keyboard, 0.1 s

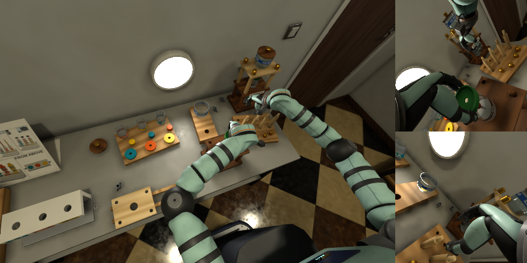R 326 732 559, 1 100 0, -36 1 93, 48, tips 13 9 104, 20 70 105, 5 70 105. L 199 689 376, 0 100 0, 2 0 -100, 54, tips 13 -6 105, 20 -72 105, 5 -73 105. Base. Camera 965, 6 87 49, 100 -7 0

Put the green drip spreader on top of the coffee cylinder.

L> x15
